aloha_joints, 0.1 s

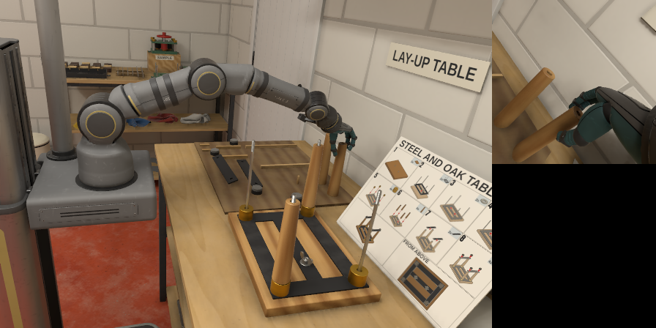R joints 3 60 2 48 29 24 -39, 751 32 169, 25 7 -97, 93 24 26, 41, tips 13 12 105, 20 66 105, 5 66 105. Torso joints 582. Base. Camera 117 -916 571, 30 87 -40, 95 -29 9
[0.053, 1.044, 0.043, 0.839, 0.511, 0.424, -0.680, 0.51, 0.013, 0.012, 0.105, 0.020, 0.066, 0.105, 0.005, 0.066, 0.105, 0.582, 0.000, 0.000, 0.000]

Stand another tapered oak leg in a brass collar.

[0.053, 1.044, 0.043, 0.839, 0.511, 0.424, -0.680, 0.39, 0.013, 0.017, 0.105, 0.020, 0.062, 0.105, 0.005, 0.062, 0.105, 0.582, 0.000, 0.000, 0.000]
